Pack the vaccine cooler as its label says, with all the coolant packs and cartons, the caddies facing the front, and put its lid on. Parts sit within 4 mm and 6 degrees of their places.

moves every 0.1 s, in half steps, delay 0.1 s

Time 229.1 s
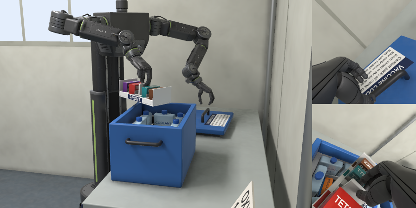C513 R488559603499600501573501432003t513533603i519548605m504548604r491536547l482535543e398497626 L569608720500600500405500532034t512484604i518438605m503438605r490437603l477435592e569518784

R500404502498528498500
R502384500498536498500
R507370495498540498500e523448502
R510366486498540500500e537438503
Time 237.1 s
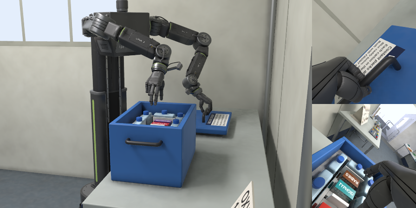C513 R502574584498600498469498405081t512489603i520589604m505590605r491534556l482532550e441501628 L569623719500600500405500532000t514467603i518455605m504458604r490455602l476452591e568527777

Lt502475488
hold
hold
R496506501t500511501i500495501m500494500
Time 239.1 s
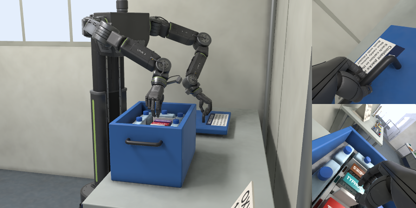C513 R501588584498600498469498405010t513529603i519551604m505553604r492534554l482533549e444510630 L569623719500600500405500533000t514467603i520456605m504458604r490455602l477452592e568527777

R494522503r500500501l500500501e511516506
R496520503
R496520501
R496520501
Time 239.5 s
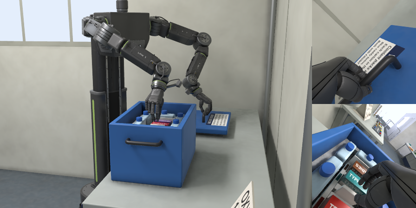C513 R501592584498600498469498405018t513524604i520555605m505555605r492534555l482533550e446512630 L569623719500600500405500533000t514467603i520456605m504458604r490455602l477452592e568527777

R496522501
R496524501 Lt499475487i496516492r500504498l501503499
R496526503
R496524501
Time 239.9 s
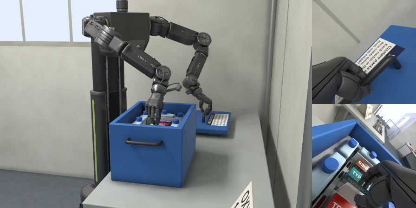C513 R501596584498600498469498405018t513524604i520555605m505555605r492534555l482533550e447515631 L569623719500600500405500533000t514467603i520456605m504458604r490455602l477452592e568527777

R496520503
R496512501
hold
hold
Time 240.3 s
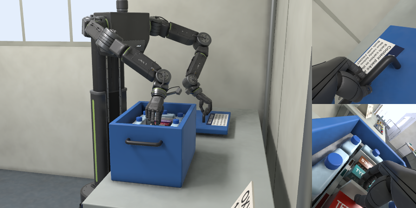C513 R501600584498600498469498405018t513524604i520555605m505554605r492534555l482533550e448517632 L569623719500600500405500533000t514467603i519456605m504458604r490455602l477452592e568527777

Rt500502501i500497500m500499501
Rt500504501i500495500m500496501
Rt500504500
Rt500506500i500495500m500495500
Rt500506500i500495500m500495500 Lt499475488i497517492m499503499
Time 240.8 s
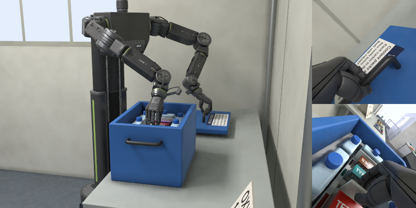C513 R501600584498600498469498405010t513527605i520550605m505550605r492534555l482533550e448518632 L569623719500600500405500533000t514467603i519456605m504458604r490455602l477452592e568527777

Rt500505500i500495500m500495500
Rt500500499i500494500m500499500
Rt500506498i500498499m500497498
Rt501515495i499495497m500494496r500500499l500500499
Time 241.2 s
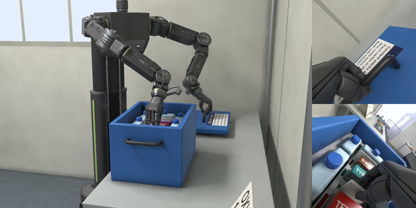C513 R501600584498600498469498405006t513529605i520546606m505547606r492534555l482533550e448518632 L569623719500600500405500533000t513467603i517455605m503458604r490455602l477452592e568527777

Rt502523491i498493496m499491495r500500497l500500498
Rt503524490i498491496m499490495l501500498
Rt503522491l501500498
Ri498490496r500500498l501501498
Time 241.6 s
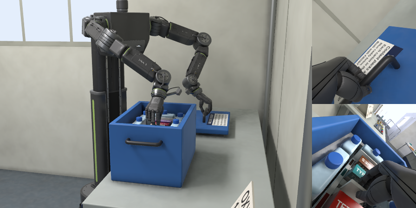C513 R501600584498600498469498405003t513531604i520546605m505547605r492534553l482533548e448518632 L569623719500600500405500533000t513468603i517455605m503458604r490455602l477453592e568527777

R496494501r500500498 Lm501504498r501504498l500502499
R496492501r500500498l500500498
R496490501
Rr500500498l500500498
R496492503
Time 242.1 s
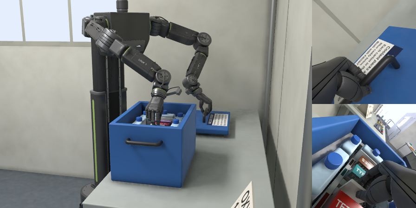C513 R501600584498600498469498405003t513532605i521547605m505547605r492534550l482534545e447517632 L569623719500600500405500533000t513468603i517455605m504458604r490455602l476453591e568527777

hold
Rr500501498l500501498
hold
R496494501500496500500
R496494503500492500500
R494494503500490500500i497489495r499501499
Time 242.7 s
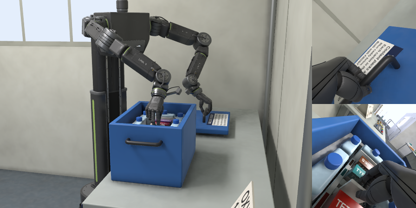C513 R501600584498600498470498405003t513532605i521547605m505547605r492535547l482535543e447517632 L569623719500600500405500533000t513468603i517455605m504458604r490455602l476453591e568527777

R494494503500490500500
hold
hold
Lt499476488i499518491m500503498l501502500
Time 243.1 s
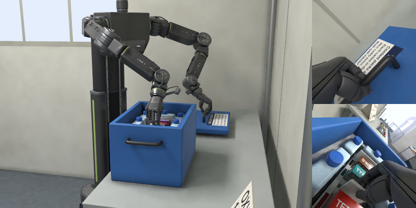C513 R501600584498600498475498403003t513531605i520546605m505547605r491536547l482535543e446517631 L569623719500600500405500533000t513468603i517455605m504458604r490455602l476453591e568527777

hold
hold
hold
R496496501500502500500
R496498501
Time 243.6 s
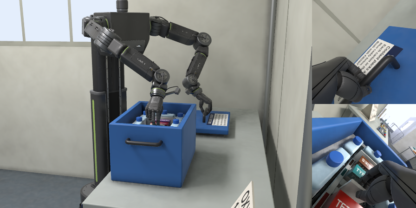C513 R501600584498600498475498403003t513531605i520546605m505547605r491536547l482535543e446517631 L569623719500600500405500533000t513467603i517455605m504458604r490455602l476453592e568527777

R496500501
hold
Rt502516494i498492497m499492496
Rt501506498i499497499m500497499 Lt499476488r500503499l502503499
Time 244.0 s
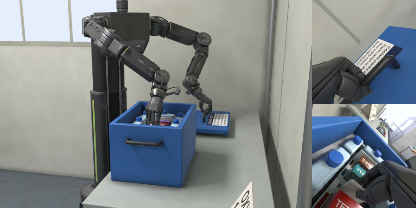C513 R501600584498600498474498403003t513531605i520547605m505547605r491536547l482535543e446517631 L569623719500600500405500533000t513467603i517455605m504458604r490455602l476453592e568527777

Rt500499500i500501500m500501500
Rt500499500i500501500m500501500
Rt500499500i500502500m500502500 Lr501504498l501503499
Rt500498500i500502500m500502500
Rt500495500i500506500m500505500r500499501l500500501
Rt500494500i500506500m500506500r500498503l501498502
